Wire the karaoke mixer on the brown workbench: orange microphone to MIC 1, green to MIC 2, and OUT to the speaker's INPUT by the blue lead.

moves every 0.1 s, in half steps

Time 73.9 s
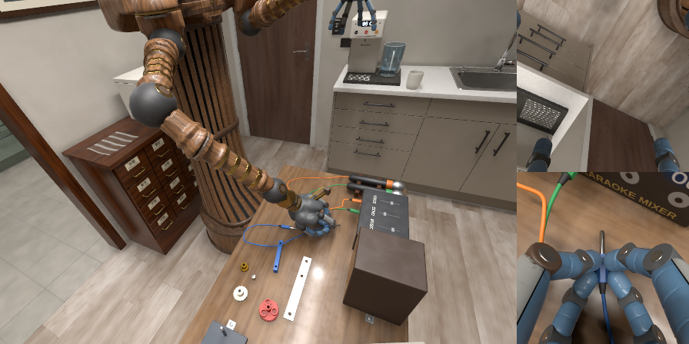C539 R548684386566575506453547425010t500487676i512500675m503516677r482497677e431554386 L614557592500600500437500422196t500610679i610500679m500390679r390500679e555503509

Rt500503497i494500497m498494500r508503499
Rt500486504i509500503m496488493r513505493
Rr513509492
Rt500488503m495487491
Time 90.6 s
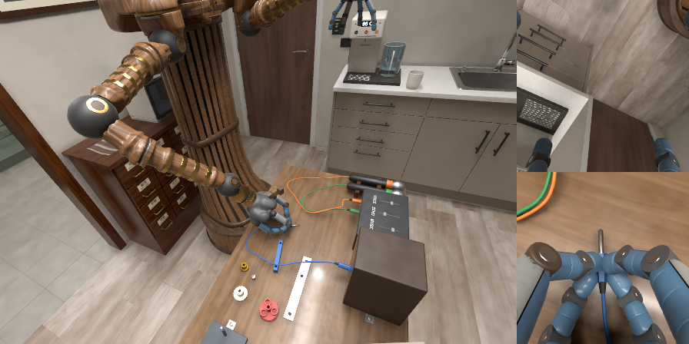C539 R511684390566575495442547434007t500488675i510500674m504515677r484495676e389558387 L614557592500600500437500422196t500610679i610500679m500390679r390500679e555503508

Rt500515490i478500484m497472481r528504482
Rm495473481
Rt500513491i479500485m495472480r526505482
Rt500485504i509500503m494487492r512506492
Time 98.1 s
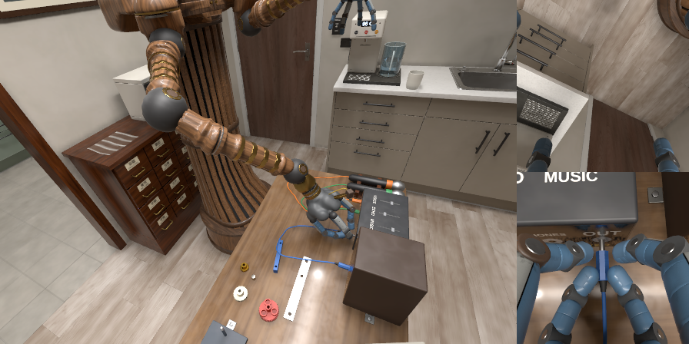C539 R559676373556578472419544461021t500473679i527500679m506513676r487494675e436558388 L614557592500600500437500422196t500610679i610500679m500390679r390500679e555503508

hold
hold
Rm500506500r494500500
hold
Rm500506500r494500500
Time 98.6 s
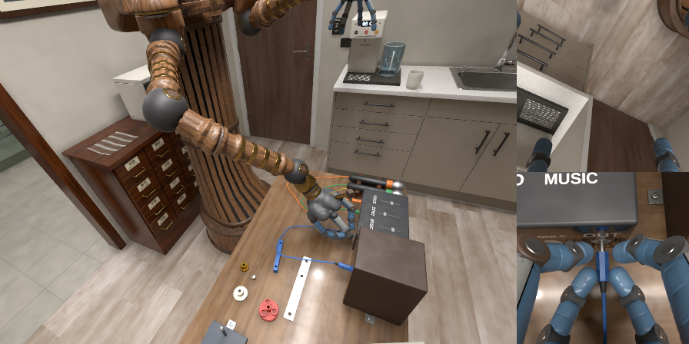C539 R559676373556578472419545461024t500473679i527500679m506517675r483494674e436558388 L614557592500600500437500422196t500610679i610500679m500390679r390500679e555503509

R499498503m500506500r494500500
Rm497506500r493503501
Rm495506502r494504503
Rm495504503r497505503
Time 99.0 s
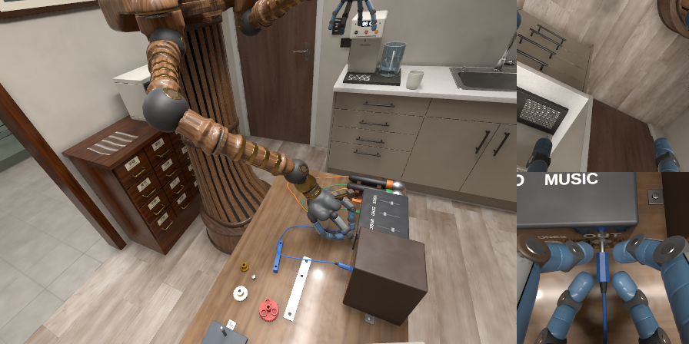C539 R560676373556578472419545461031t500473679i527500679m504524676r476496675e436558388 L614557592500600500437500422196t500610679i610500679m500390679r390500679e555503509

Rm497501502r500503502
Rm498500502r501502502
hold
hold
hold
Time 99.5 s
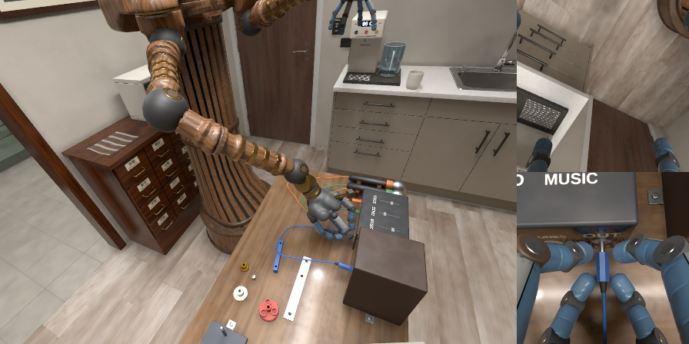C539 R559676373556578472419545461033t500473679i527500679m500525679r475500679e436558388 L614557592500600500437500422196t500610679i610500679m500390679r390500679e555503509

R493498504499498498500
R486498507496496495500
R482498508496496495500
R484500508498496494500
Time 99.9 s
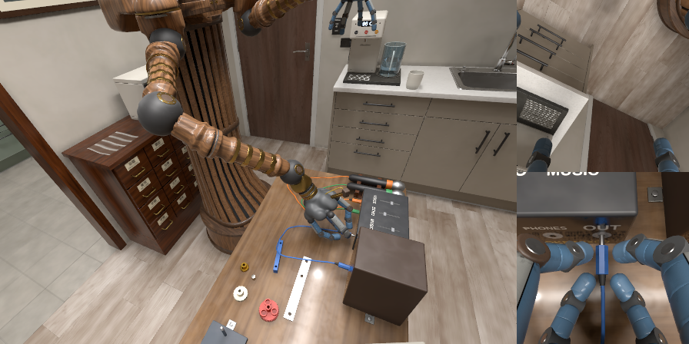C539 R558676373558576471421546459033t500473679i527500679m500525679r475500679e431560388 L614558592500600500437500422196t500610679i610500679m500390679r390500679e555503509

hold
R497498503
hold
hold
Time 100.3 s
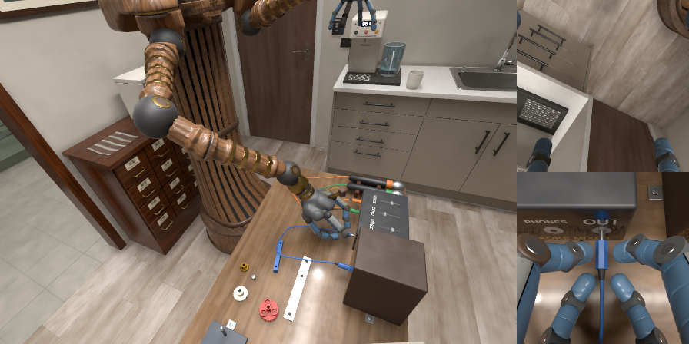C539 R556676374560575472422547458033t500473679i527500679m500525679r475500679e429562387 L614557592500600500437500422196t500610679i610500679m500390679r390500679e555503509

Rm500494500r506500500
hold
Rm500494500r506500500
Rm500494500r506500500
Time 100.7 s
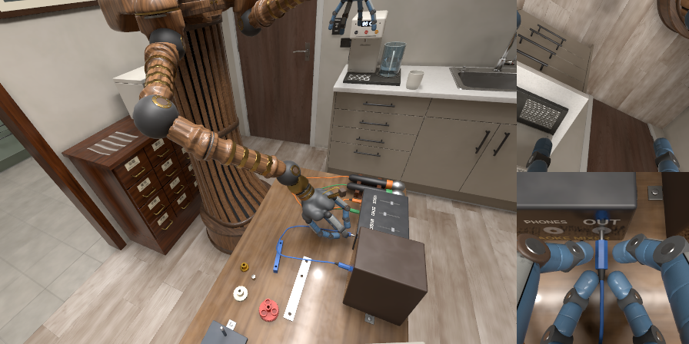C539 R556676374560575472422547458028t500473679i527500679m500520679r481500679e429562387 L614557592500600500437500422196t500610679i610500679m500390679r390500679e555503509

Rm500494500r506500500
Rm500494499r506500499
Rm500494499r506501499
R501498502m500494499r506501499
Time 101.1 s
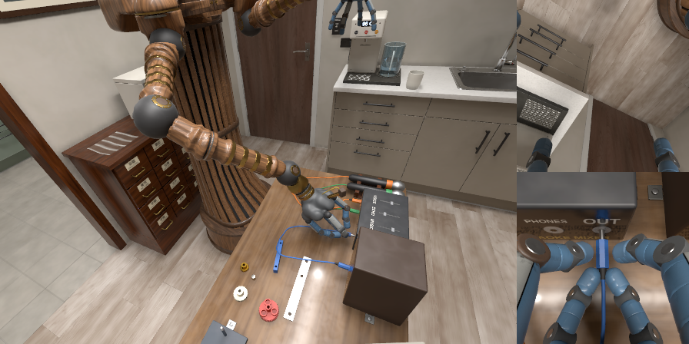C539 R556676374560575472422547458023t500473679i527500679m501516680r484499680e429562387 L614557592500600500437500422196t500610679i610500679m500390679r390500679e555503508

Rm499494499r506502499
Rm498494499r507503498
Rm497492497r508503497
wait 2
R506498498
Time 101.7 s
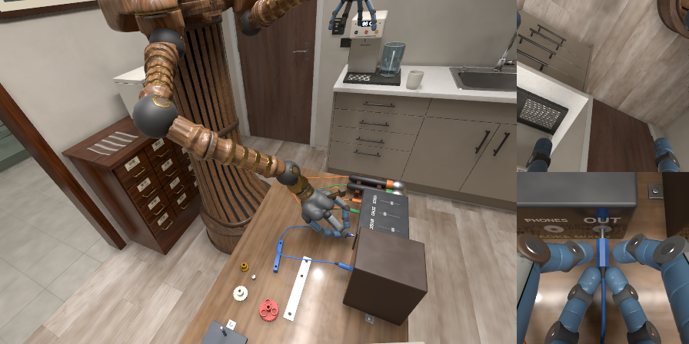C539 R556676374560575472422547458022t500473679i527500679m501515681r485499681e429562387 L614557592500600500437500422196t500610679i610500679m500390679r390500679e555503508

R509496497
R513494495
R515494495
R517496494
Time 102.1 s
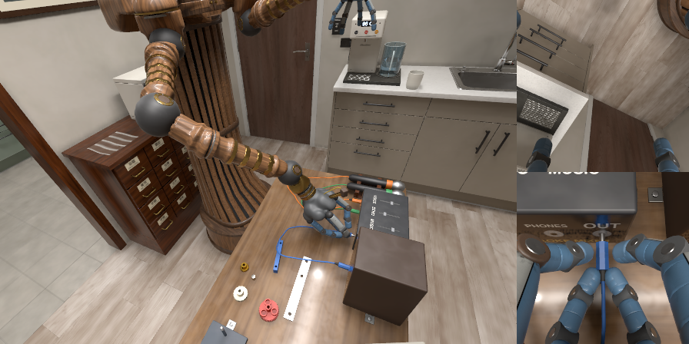C539 R557676373560575472422547458023t500473679i527500679m499516682r484501682e431561388 L614557592500600500437500422196t500610679i610500679m500390679r390500679e555503508

R519496494
R518498492m500491496r510500495
R520498491m500490496r510500496
R519500494m499491496r510501496e515514506
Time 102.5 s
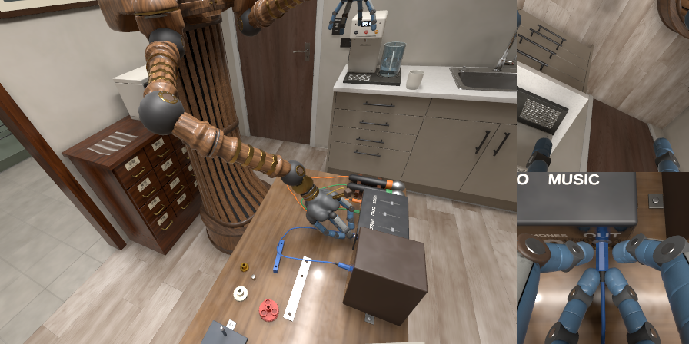C539 R560676372560575472422547458024t500473679i527500679m499516682r483501682e433560388 L614557592500600500437500422196t500610679i610500679m500390679r390500679e555503508

R517498494r510502496e510512505
Rm499491496e512510504
hold
hold
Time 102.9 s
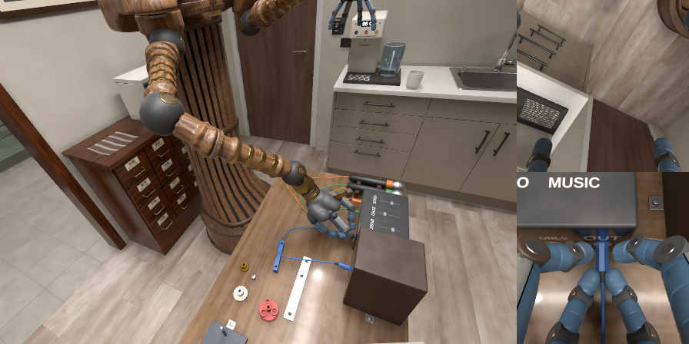C539 R560676372560575472422546458024t500473679i527500679m498517682r482502683e434561388 L614557592500600500437500422196t500610679i610500679m500390679r390500679e555503508

hold
R506500498
R499502503
R493502504
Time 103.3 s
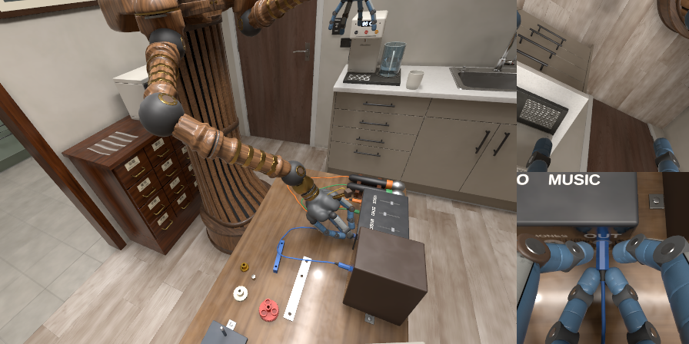C539 R559676373560575472422547458023t500473679i527500679m500515682r484500682e433561388 L614557592500600500437500422196t500610679i610500679m500390679r390500679e555503509

R490500508500500500500
hold
R496498506m495494497r506505497
hold
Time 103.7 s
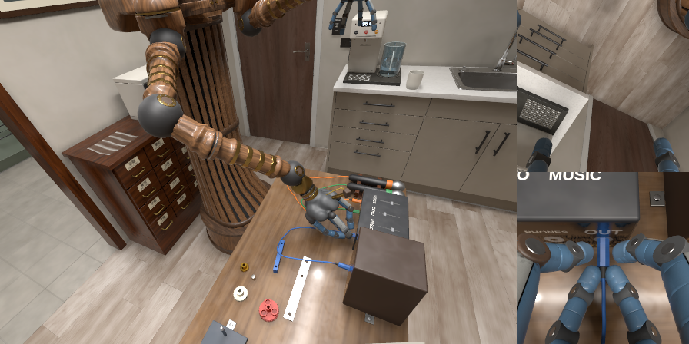C539 R559676373560575472422546458021t500473679i527500679m503514681r486498682e432561388 L614557592500600500437500422196t500610679i610500679m500390679r390500679e555503509

hold
Rm500506501r494500501
hold
Rm500506501r494500501
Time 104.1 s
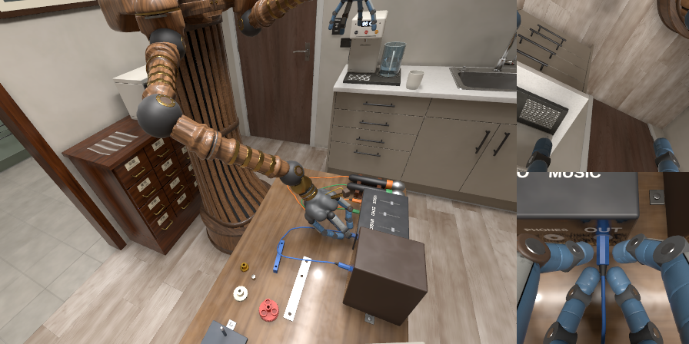C539 R558676373560575472422547458026t500473679i527500679m502518682r482499682e431562388 L614557592500600500437500422196t500610679i610500679m500390679r390500679e555503509

Rm500506501r494500501
Rm499506500r494501500
Rm498505500r494501500
hold
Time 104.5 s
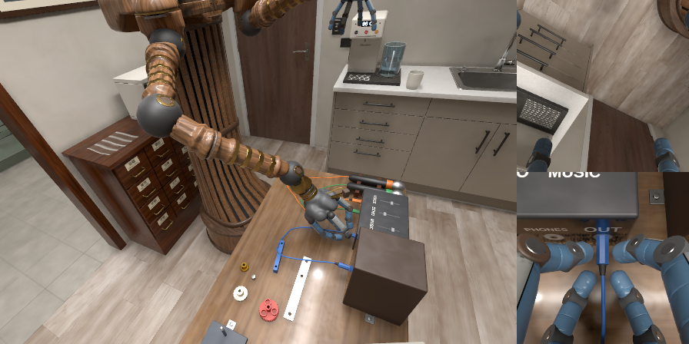C539 R558676373560575472422547458032t500473679i527500679m501524682r476499682e431562388 L614557592500600500437500422196t500610679i610500679m500390679r390500679e555503509

Rm499500499r499501499
Rm499499498r501500498
Rr502500498
R498498501m500499498r502500498
hold
Rr501500499
hold
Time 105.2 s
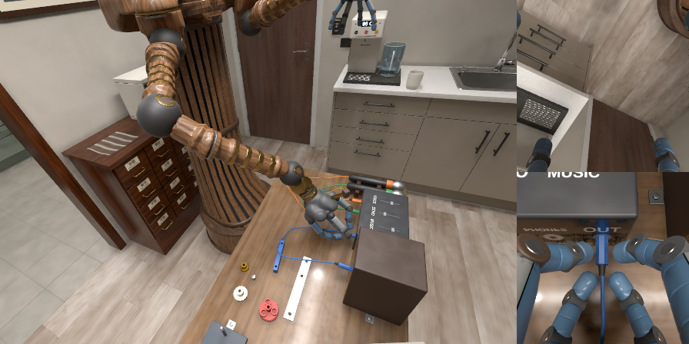C539 R558676373560575472422546458030t500473679i527500679m500522679r478500679e431561388 L614557592500600500437500422196t500610679i610500679m500390679r390500679e555503509

R495490504t500497500i504500500m500508500r492500500
R488474508t500491500i509500500m500514500r486500500
R480458511t500488500i512500500m500516500r484500500
R475446515
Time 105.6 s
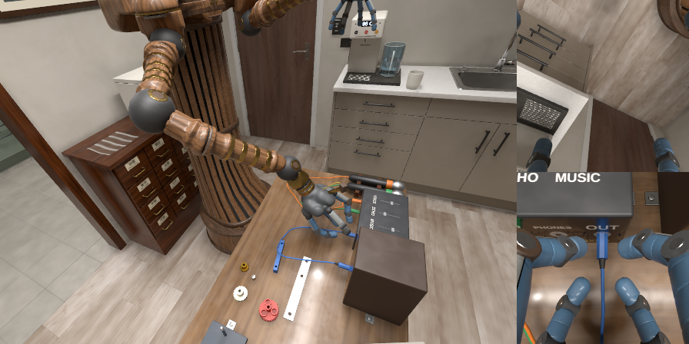C539 R555670374560575472422547458053t500463679i536500679m500536679r465500679e428558387 L614557592500600500437500422196t500610679i610500679m500390679r390500679e555503509

R466436518
R457430523r497500500
R448428526
R442428528e447446495
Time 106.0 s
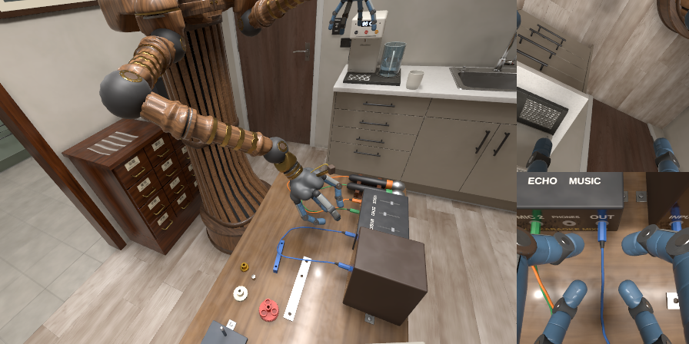C539 R545655379560575472422547458059t500460679i540500679m500539679r460500679e419545384 L614557592500600500437500422196t500610679i610500679m500390679r390500679e555503509

R443432530
R445436529
R450444526
R459454522
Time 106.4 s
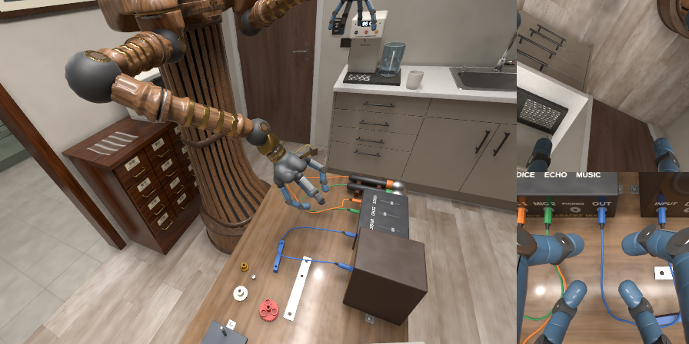C539 R533641385560575472422547458060t500460679i540500679m500539679r460500679e406534384 L614557592500600500437500422196t500610679i610500679m500390679r390500679e555503509

R472470518
R488486508
hold
hold
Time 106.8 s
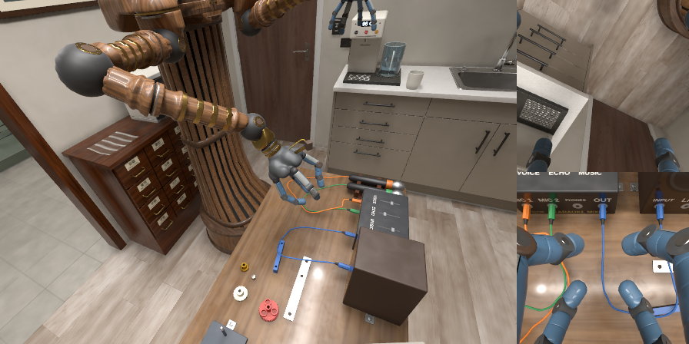C539 R531639386560575472422547458060t500460679i540500679m500539679r460500679e403530385 L614557592500600500437500422196t500610679i610500679m500390679r390500679e555503509

hold
hold
hold
hold
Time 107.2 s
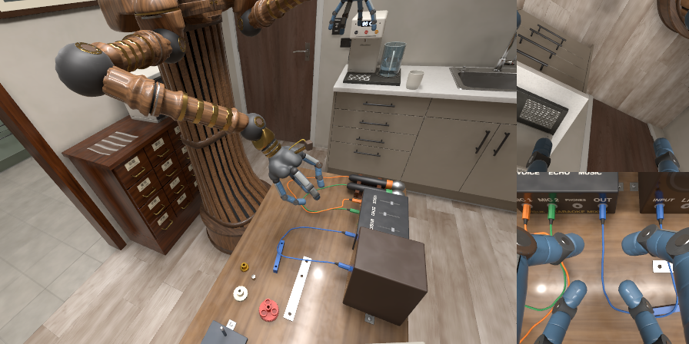C539 R531639386560575472422547458060t500460679i540500679m500539679r460500679e403530385 L614557592500600500437500422196t500610679i610500679m500390679r390500679e555503508

hold
hold
R499498503
hold
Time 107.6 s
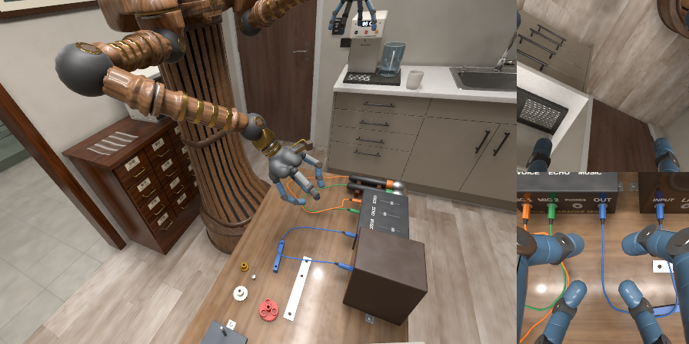C539 R531639386560575472422547458060t500460679i540500679m500539679r460500679e403530385 L614557592500600500437500422196t500610679i610500679m500390679r390500679e555503509

hold
hold
hold
hold
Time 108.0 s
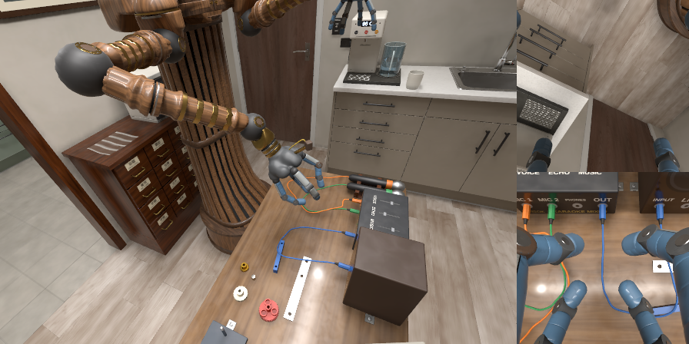C539 R531639386560575472422547458060t500460679i540500679m500539679r460500679e403530385 L614557592500600500437500422196t500610679i610500679m500390679r390500679e555503509

done
